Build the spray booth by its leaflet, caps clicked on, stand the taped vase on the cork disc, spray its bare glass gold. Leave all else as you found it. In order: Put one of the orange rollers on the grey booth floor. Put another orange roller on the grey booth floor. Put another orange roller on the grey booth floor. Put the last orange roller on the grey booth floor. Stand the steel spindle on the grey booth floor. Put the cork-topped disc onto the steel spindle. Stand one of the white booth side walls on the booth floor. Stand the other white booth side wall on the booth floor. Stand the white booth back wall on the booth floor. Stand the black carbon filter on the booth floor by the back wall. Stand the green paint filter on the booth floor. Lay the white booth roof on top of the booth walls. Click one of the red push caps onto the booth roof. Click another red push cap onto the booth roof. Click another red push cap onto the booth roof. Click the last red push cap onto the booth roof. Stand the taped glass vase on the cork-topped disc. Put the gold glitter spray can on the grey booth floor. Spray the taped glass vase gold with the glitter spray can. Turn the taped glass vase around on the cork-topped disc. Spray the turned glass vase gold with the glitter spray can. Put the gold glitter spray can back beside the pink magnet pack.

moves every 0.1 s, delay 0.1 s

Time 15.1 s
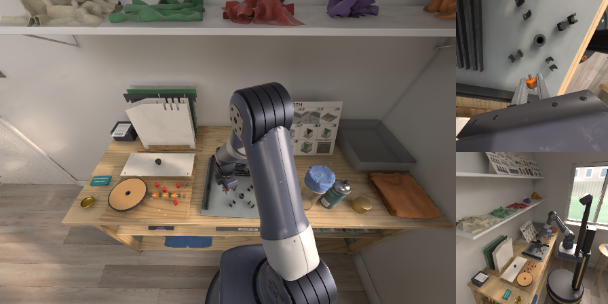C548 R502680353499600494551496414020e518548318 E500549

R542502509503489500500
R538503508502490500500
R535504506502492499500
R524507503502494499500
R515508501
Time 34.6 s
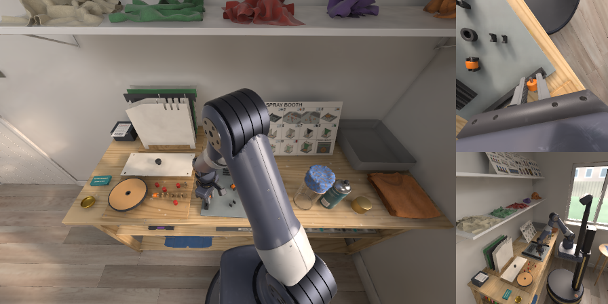C548 R483680341500600494455495411020e506547311 E500549

R548499499502512500500
R547500499502511499500
R544501499502510499500
R541502499502510499500
R540502499502510499500
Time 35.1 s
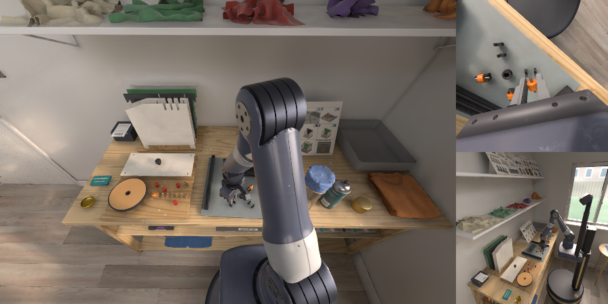C548 R506680341500600497438497421020e518544313 E500549

R537503499502509500500
R533504497501508500500
R523506496501506499500
R513508497501503499500
R506505499
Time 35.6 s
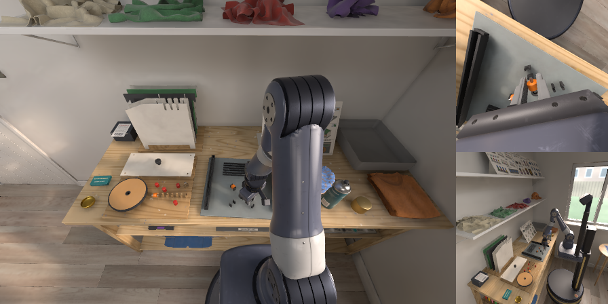C548 R525683340500600500426500432020e529544317 E500549

hold
hold
hold
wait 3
R502505498
R504510496
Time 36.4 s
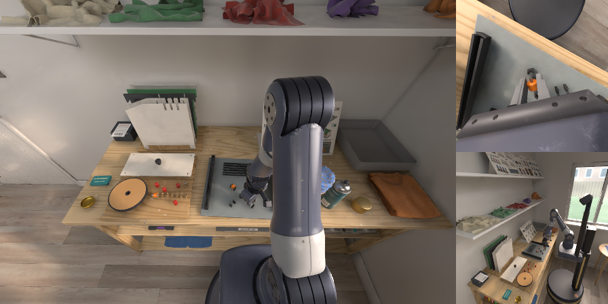C548 R526685340500600500426500433020e529544317 E500549

R503511497
R501510498
R500509499
R501509499
R501505500
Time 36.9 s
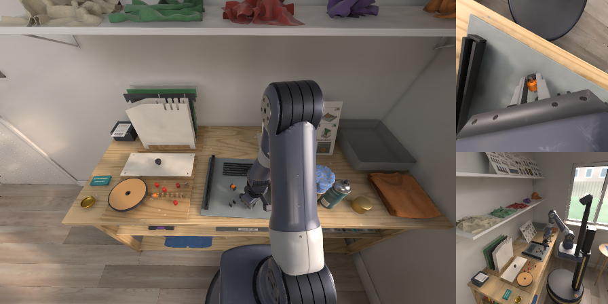C548 R527691339500600500426500433020e529550323 E500549

hold
hold
R500500499
R500500499500500500518
hold
hold
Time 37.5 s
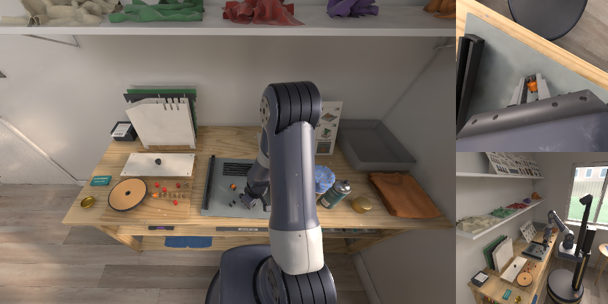C548 R526692339500600500426500433026e529550324 E500549

hold
hold
hold
R500491500
R498482501
R491482501500498500497
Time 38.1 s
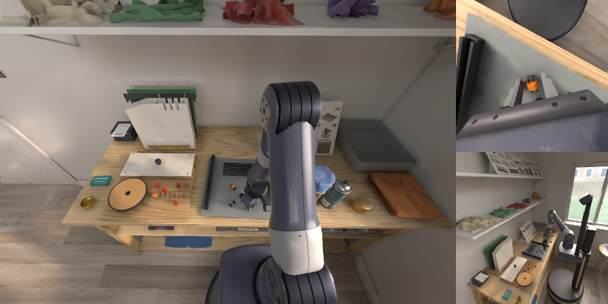C549 R526690339500600500426500433038e529549322 E500549

R484486503499496500500
R477490504499494500500
R470491505499493500500
R464492504499491500500
R460493503499490500500
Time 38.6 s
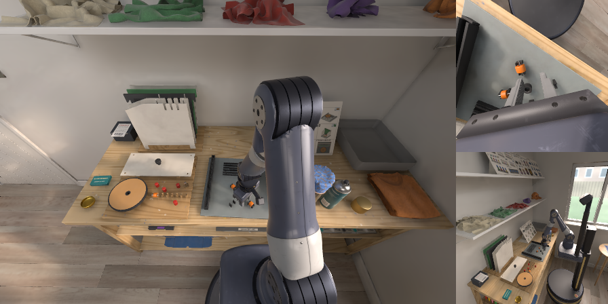C548 R514682341501600499433500426035e520544314 E500549

R456494503499490500500
R453494504499490500500
R450495504499490500500
R449495505500490500500
R448496505500489501500
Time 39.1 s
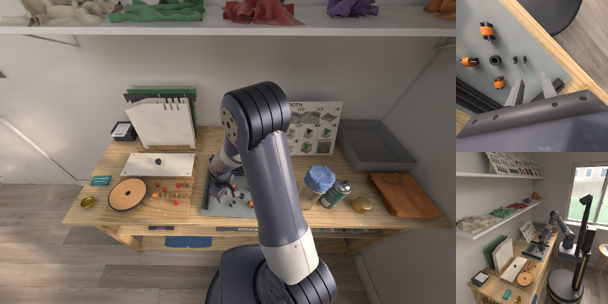C548 R488679343502600497449499414035e506546311 E500549

R448497505499490502500
R449498506499490502500
R449498507500490501500
R449500507500490501500
R449501507500490502500
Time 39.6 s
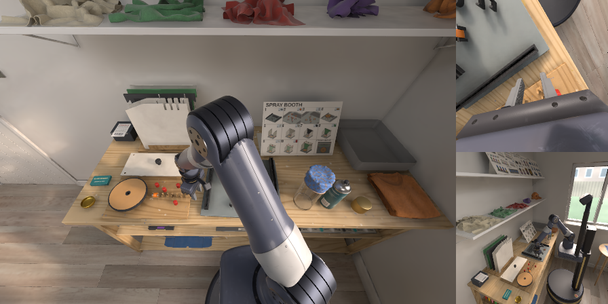C548 R461678346502600497465498406035e495552310 E500549

R449502508501489502500
R449502507501489501500
R450503506501490501500
R450504505501489501500
R456504503501490501500
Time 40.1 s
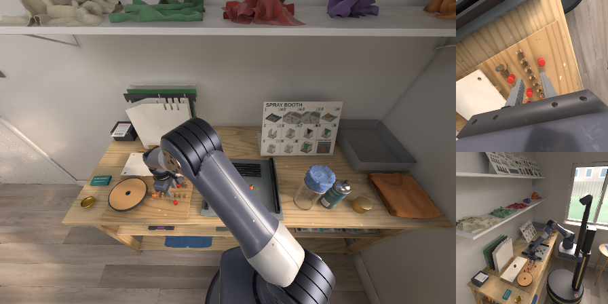C548 R430679350501600498487498401035e478568310 E500549

R463503501501492501500
R473502500501494502500
R482502500501496501500
R491501500501498501500
hold
